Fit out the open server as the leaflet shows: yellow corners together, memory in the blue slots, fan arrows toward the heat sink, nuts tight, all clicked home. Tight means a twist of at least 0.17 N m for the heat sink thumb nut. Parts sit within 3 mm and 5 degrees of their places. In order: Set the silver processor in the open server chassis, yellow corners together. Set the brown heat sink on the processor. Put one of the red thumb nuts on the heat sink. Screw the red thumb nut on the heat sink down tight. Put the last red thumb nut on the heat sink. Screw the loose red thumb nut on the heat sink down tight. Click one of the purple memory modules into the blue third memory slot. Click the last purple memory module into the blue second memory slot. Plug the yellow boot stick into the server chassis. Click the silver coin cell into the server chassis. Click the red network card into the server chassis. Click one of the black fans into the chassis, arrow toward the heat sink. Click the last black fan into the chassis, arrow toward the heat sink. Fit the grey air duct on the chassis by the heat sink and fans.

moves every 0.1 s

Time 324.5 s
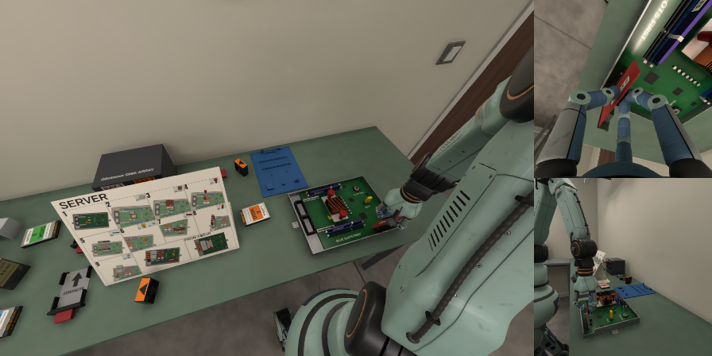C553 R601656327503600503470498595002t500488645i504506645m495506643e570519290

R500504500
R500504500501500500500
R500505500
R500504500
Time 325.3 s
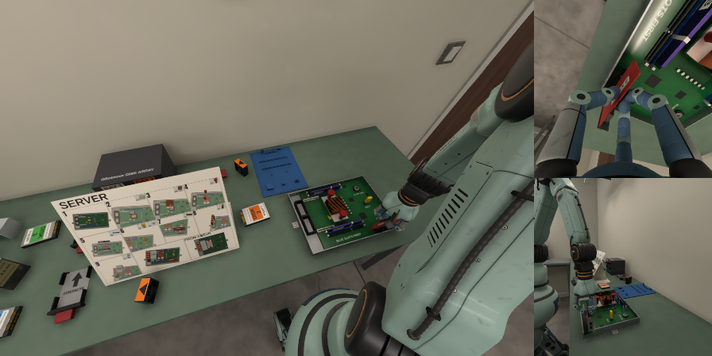C553 R601659327503600503470498595002t500488645i504506645m495506643e571520292

R500502500t500534474
R500503500
R500504500
R500504500
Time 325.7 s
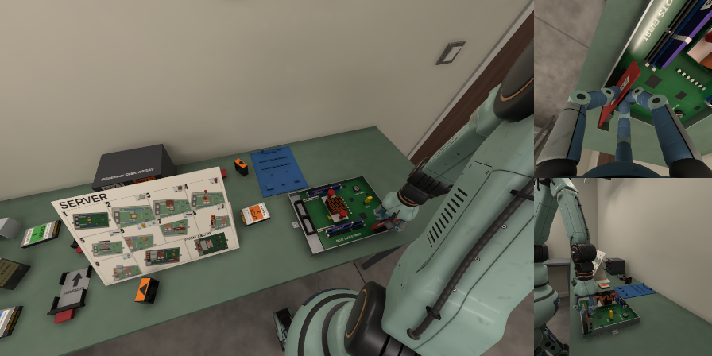C553 R601659327503600503470498595002t500488645i504506645m495506643e572521293

R500499500m535477459
hold
hold
hold
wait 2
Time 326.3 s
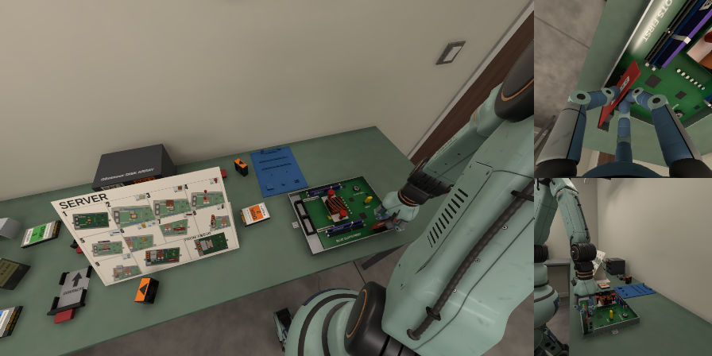C553 R601659327503600503470498595002t500488645i504506645m495506643e571520292

R501503500
R501506500
R500507500
R500508500
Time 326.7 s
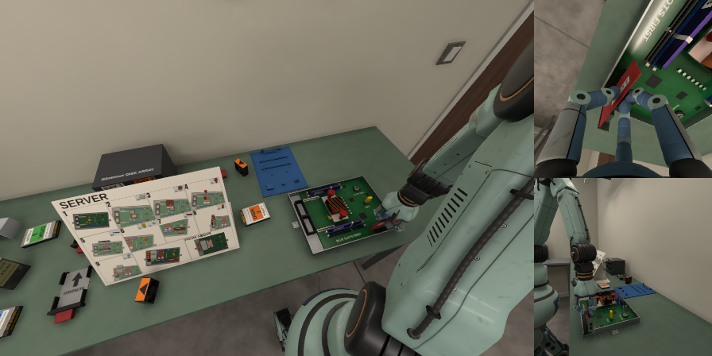C553 R601660327503600504470497595002t500488644i504506645m495506643e572521293

R501510500
R501512500
R501513500
R502515499
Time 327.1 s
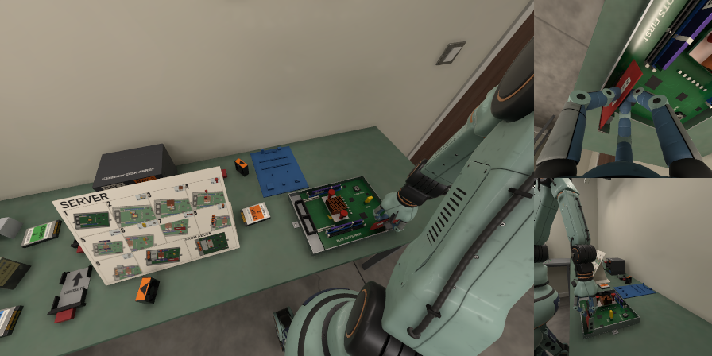C553 R601661327503600504470497595002t500489643i504507645m495507643e573521294

hold
hold
hold
R501508500
R501504500
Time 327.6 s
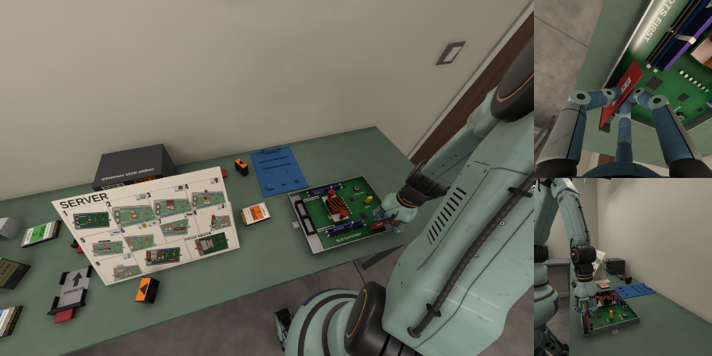C553 R601661327503600504470497596002t500489643i504507645m495507643e573521294

R501501500
R501499500
R500499500
hold
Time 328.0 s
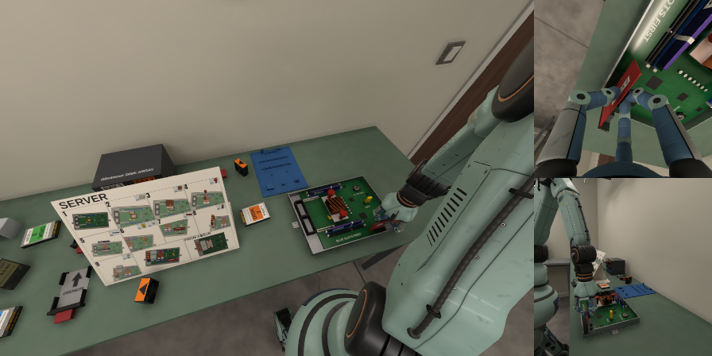C553 R601661327503600504470497595002t500488644i504506645m495506643e572521294

hold
Rt500519489i477484480m521486483
Rt500501500i499500500m501500500
Rt500498500i502501500m499501500
Rt500496500i503502500m497502500
Rt500489500i513506499m490504500
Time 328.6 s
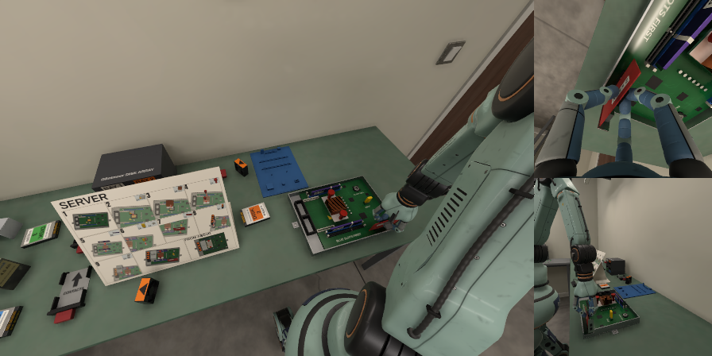C553 R601660327503600504470497595009t500484645i507509646m492508644e572521294

Rt500476501i521509500m481508502
Rt500481501i520508500m481508502
Rt500491501i514505501m486506502
hold
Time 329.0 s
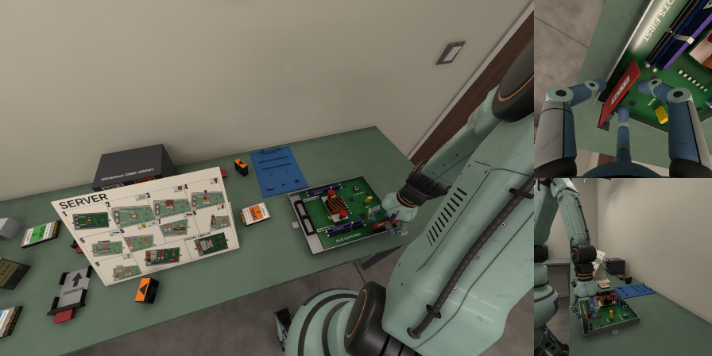C553 R601660327503600504470497595049t500465646i527516646m473516646e572521294

hold
Rm498500500
hold
R500492500
R500479500
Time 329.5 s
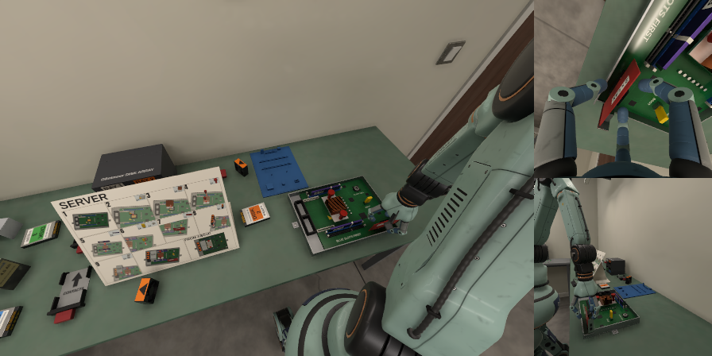C553 R601659326503600503470498595051t500466646i529517646m471517646e571520293

R495465503500498500500
R485456507500493500500
R470464515499487500500
R454482523499479500500
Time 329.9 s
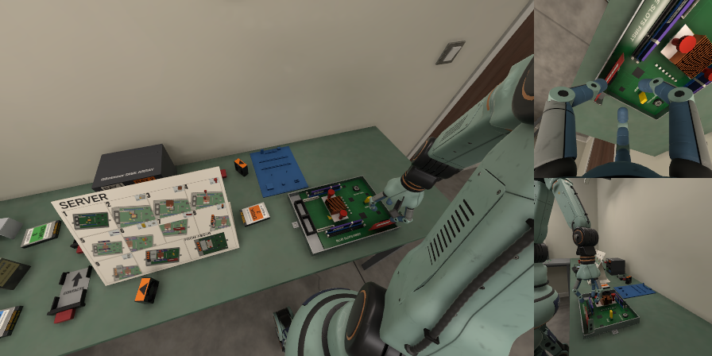C553 R594643330503600504461498592051t500466646i529517646m471517646e561514282

R445497528499475501500
R442501530499474501500
R441501530500473501500
R442501529500473501500
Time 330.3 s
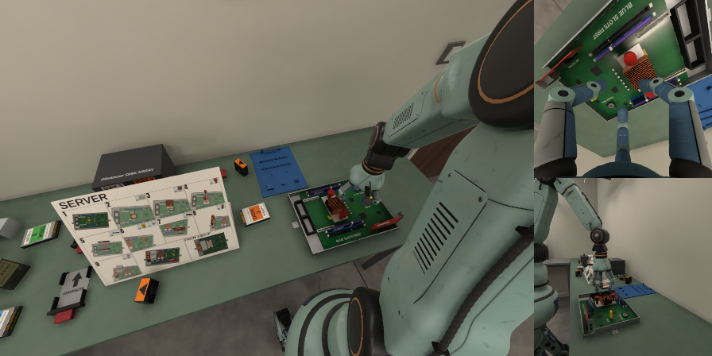C553 R570642342502600503429499571051t500466646i529517646m471517646e554514285

R442502529500473501500
R442502530500474501500
R442502530499474501500
R441502530499473501500
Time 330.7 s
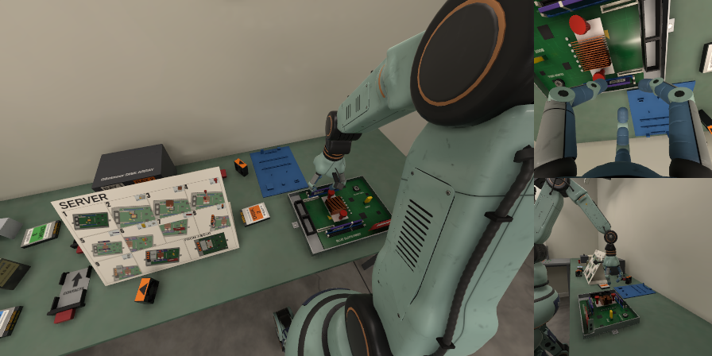C553 R548642353501600503409500542051t500466646i529517646m471517646e546518292

R441502529500474501500
R441502530500474501500
R441502530500473501500
R442502529500473501500
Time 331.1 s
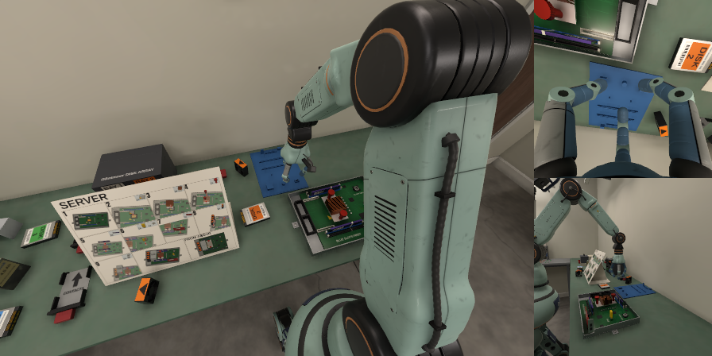C553 R520643367500600501400500499051t500466646i529517646m471517646e537524302

R442502529500474501500
R441502529500474500500
R442502529500474500500
R443501529500474500500
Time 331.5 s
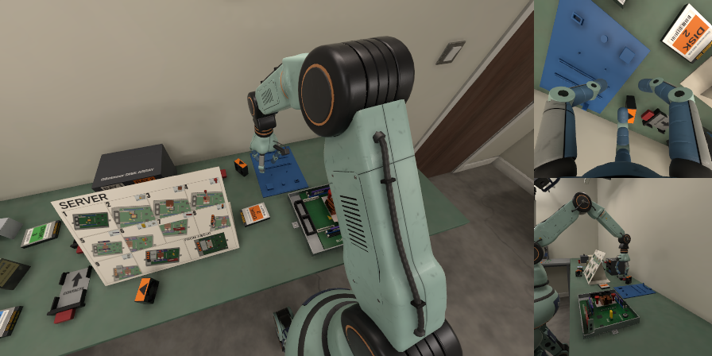C553 R494643379500600500408500461051t500466646i529517646m471517646e525535311

R443504529500474500500
R445509528500474500500
R457516522500479501500
R477524512
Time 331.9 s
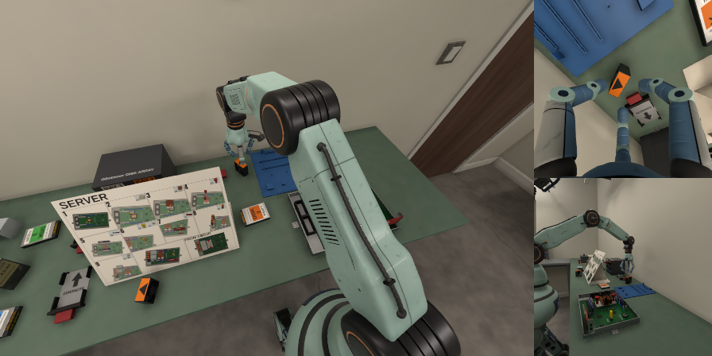C553 R472647390501600499428500430051t500466646i529517646m471517646e512553320

R492521504501498501500
R499510501
hold
hold
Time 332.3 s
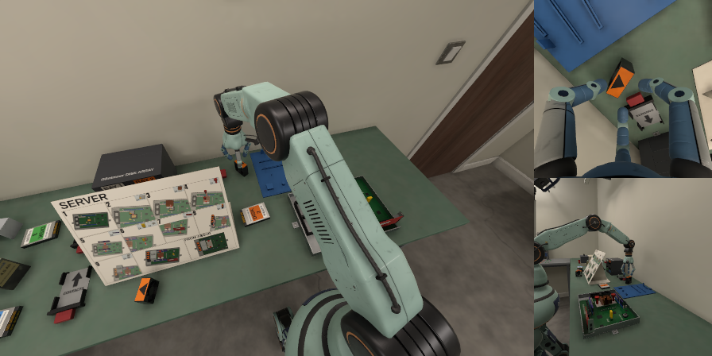C553 R470652391500600500430500429051t500466646i529517646m471517646e510557322

hold
R500507500500499500500
R500514499
R500517499
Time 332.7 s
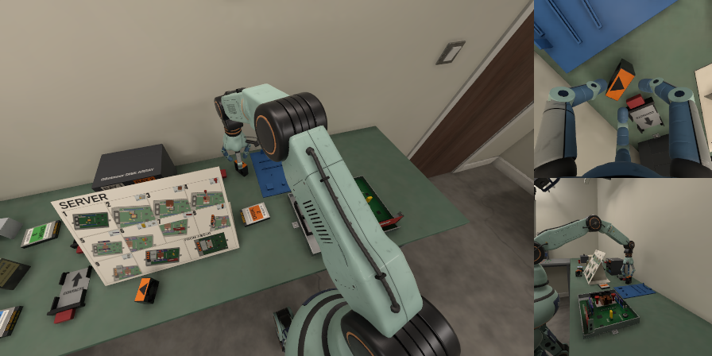C553 R470655391500600500430500428051t500466646i529517646m471517646e510558322

R500515500
R500514500
R500512500
R500508500
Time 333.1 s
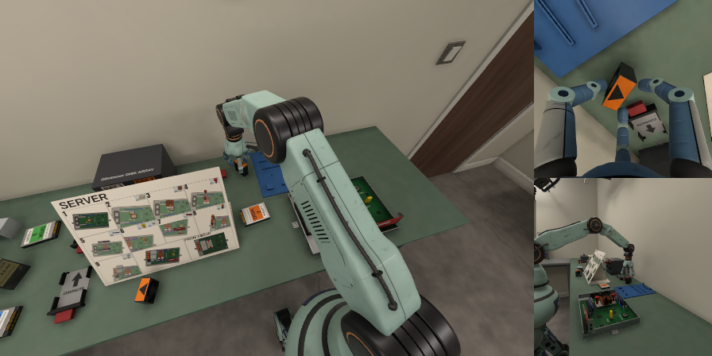C553 R470661391500600500430500428051t500466646i529517646m471517646e509561323

hold
hold
hold
Rt500504500i496498500m504498500
hold
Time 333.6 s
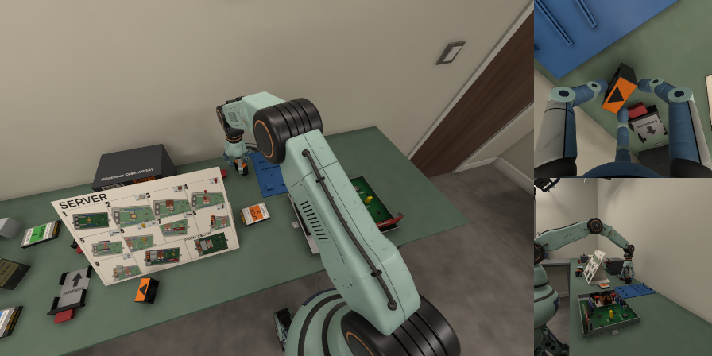C553 R470662391500600500430500428048t500468646i528516646m472516646e509561323

Rt500504500i496498500
Rt500504500i496497500m504498500
Rt500504500i496497500m504498500
Rt500504500i496497500
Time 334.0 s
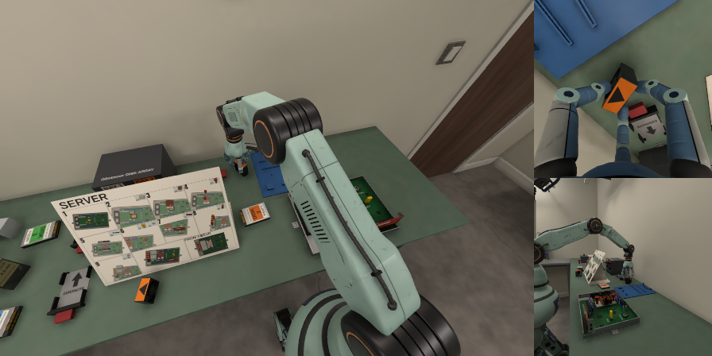C553 R470662391500600500430500428037t500473646i523513646m477513646e509561323

Rt500504500i496498500m504498500
Rt500499500i496498500
Rt500499500i501500500m504498500
Ri501500500m504497500
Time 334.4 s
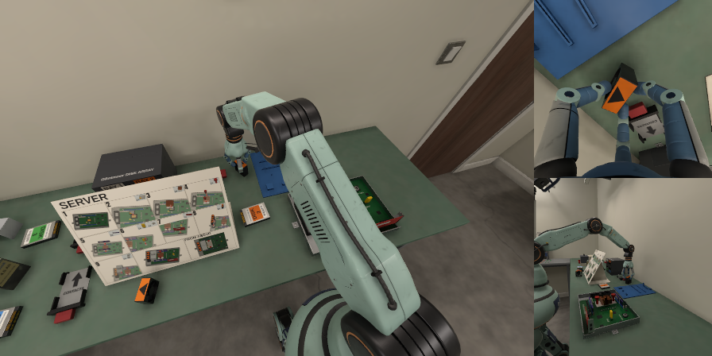C553 R470662391500600500430500428034t500472647i521512647m480512646e509561323

Rm504497500
Rm504497500
Rt500507498i492495497m507496497
Rt500519492i477487487m520488487
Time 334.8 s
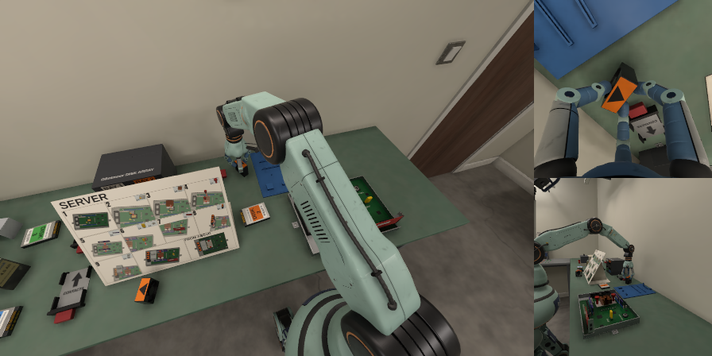C553 R470662391500600500430500428029t500473647i519511646m484511646e509561323

Rt500530485i466481476m531481476
Rt500531482i471481477m530479474
Rt500533481i481481484m521479481
Ri485480486m518478483
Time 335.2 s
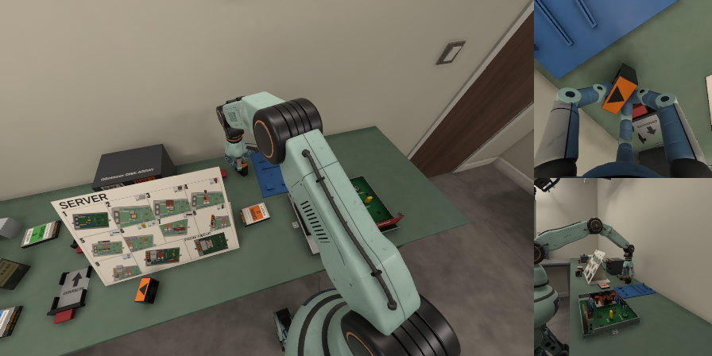C553 R470662391500600500430500428016t500475646i506510641m495510642e509561323

Rt500531483
Ri485479485m517477482
Ri478481479m516476481
R500495500i479482480m515476482
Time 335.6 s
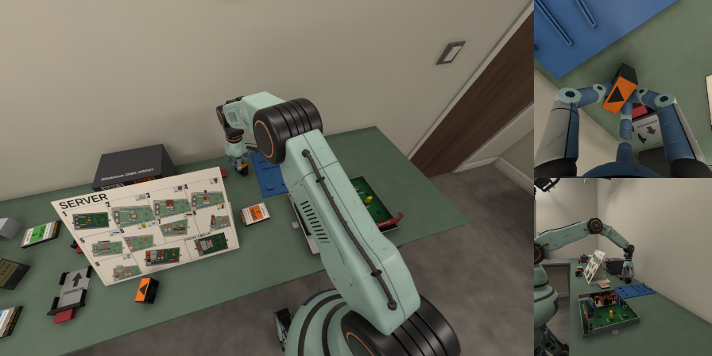C553 R470662391500600500430500428015t500475646i505509641m495509642e509561323

R500487500
R503478497500503500500t500532482i479482480m515475481
R507471493500509500500t500531483m523481477
R513473488500519500500
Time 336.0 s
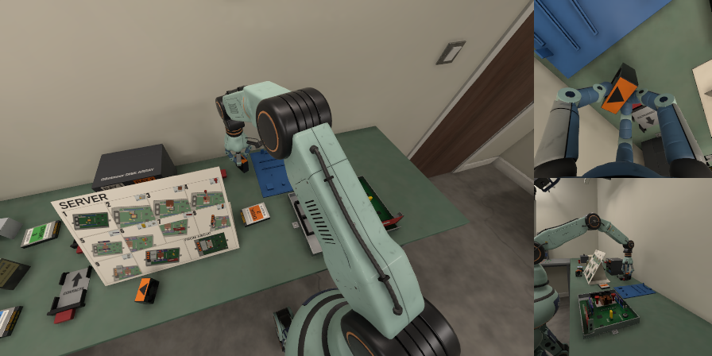C553 R472652389500600500424500435015t500475646i505510641m494510642e511555321

R520484482500530500500
R524493478500538500500
R525496476500539499500
R526497476499539499500
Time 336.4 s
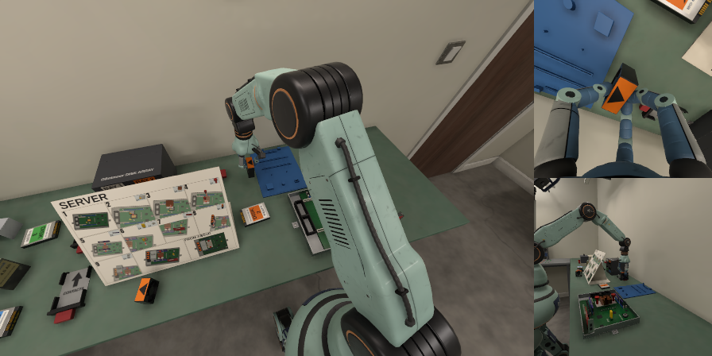C553 R482649379501600501401501485015t500475646i505510641m495510642e517543315

R527497476499540499500
R526497476500540499500
R526497476500540500500
R526497476499541500500
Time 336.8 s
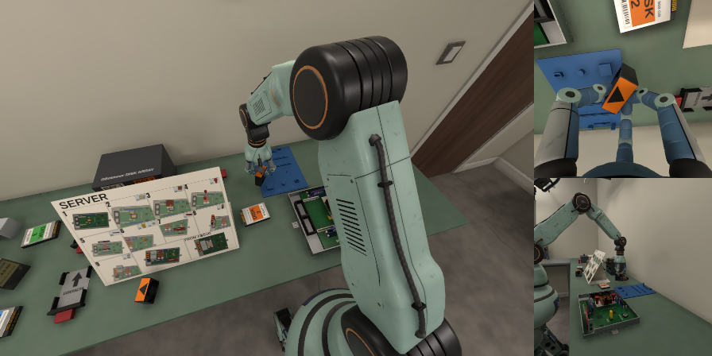C553 R494648369501600500410501544015t500475646i505510641m495510642e523533308

R526497476499540499500
R526497476499540499500
R526496476499540500500
R526496476499540500500
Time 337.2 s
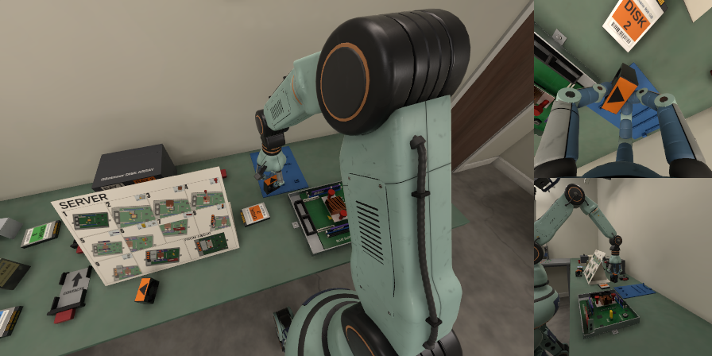C553 R505646359500600498451502587015t500475646i505510641m495510642e529526301

R526497476499540500500
R527497476499541500500
R527497476499540500500
R526497476499540500500
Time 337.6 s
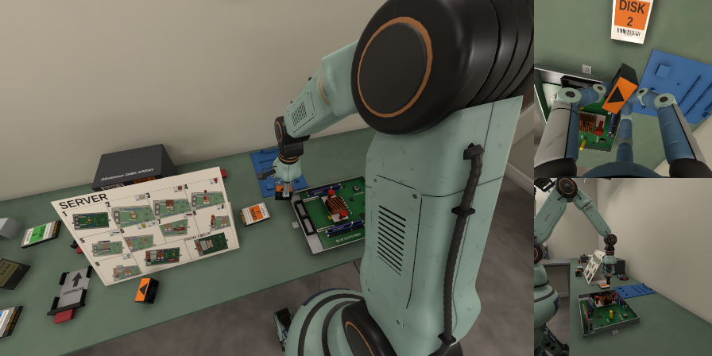C553 R517645348499600497509503600015t500475646i505510641m495510642e536520294

R526497476499540500500
R526497476499540500500
R526497476499540500500
R526497476499539500500
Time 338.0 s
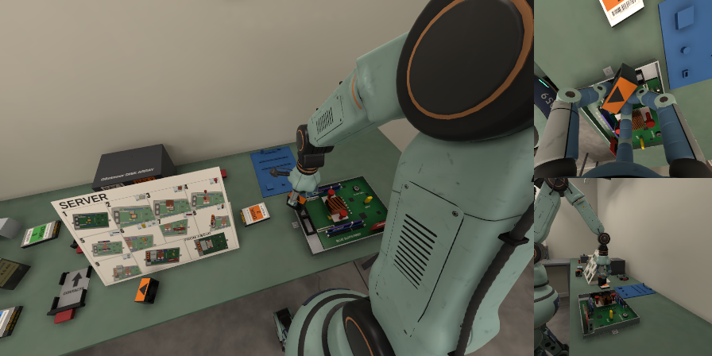C553 R528644338497600498564504577015t500475646i505510641m495510642e541515286

R526497476499540500500
R525500477500539500500
R521506480500536500500
R516514485499527500500
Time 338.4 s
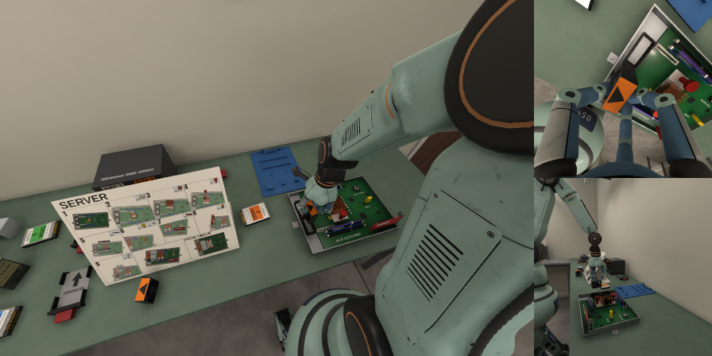C553 R537644329495600500593505536015t500475646i505510641m495510642e545512279

R509520492499513500500
R504518497
R501509499
hold
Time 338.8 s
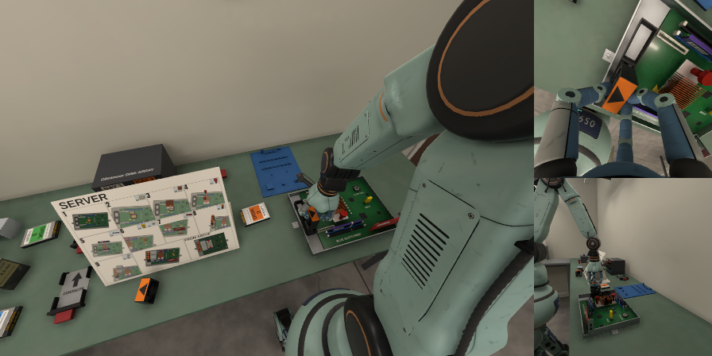C553 R540651327495600499597505525015t500475646i505510641m495510642e546514283

hold
R500500500
R500501500
R500503500500499499500
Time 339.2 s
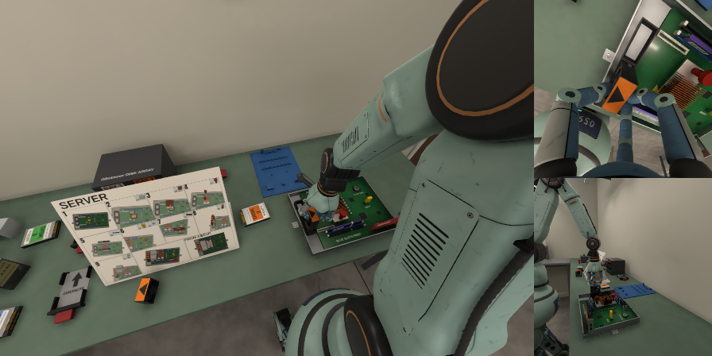C553 R540651327495600499597505525015t500475646i505510641m495510642e545514284

R500504500
R500505500500499499500
R500505500500498499500
R500505499
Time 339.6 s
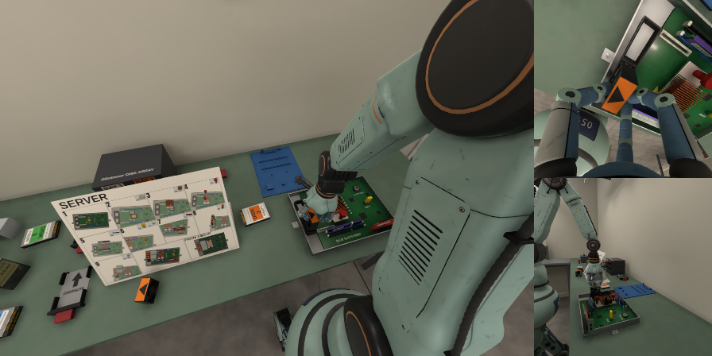C553 R540654327497600499596503528015t500475646i505510641m495510642e545515286

R500504499
R500503500
R500503500
R500503500
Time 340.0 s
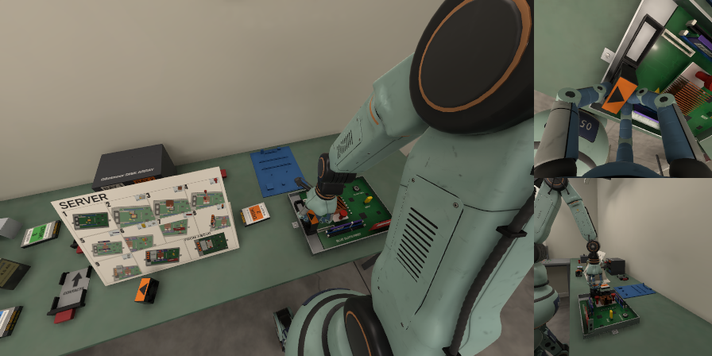C553 R540655327497600499596503528015t500475646i505510641m495510642e545515287

R500502500
R500503500
R500504500
R500504499m522480478
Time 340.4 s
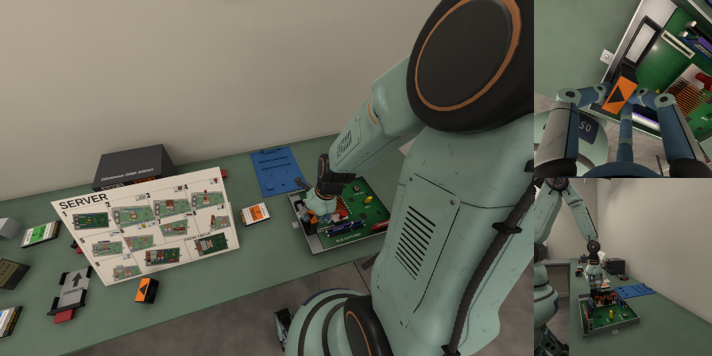C553 R540656327497600499596503528015t500475646i505510641m495510642e545516288

R500504498
R500500499
hold
R500498500
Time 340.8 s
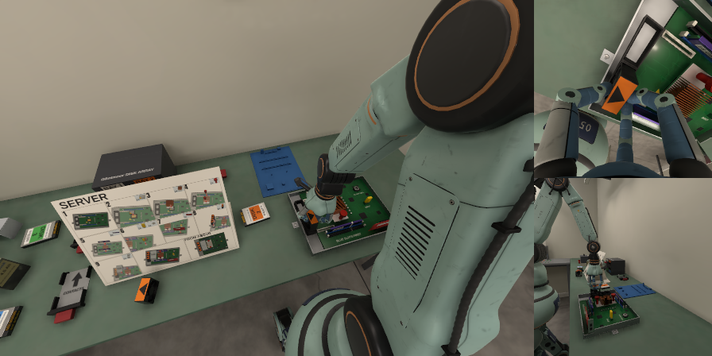C553 R540656327497600499596503528015t500475646i505510641m495510642e545516288

hold
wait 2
R501500499
R501501499500500501500
R501502499
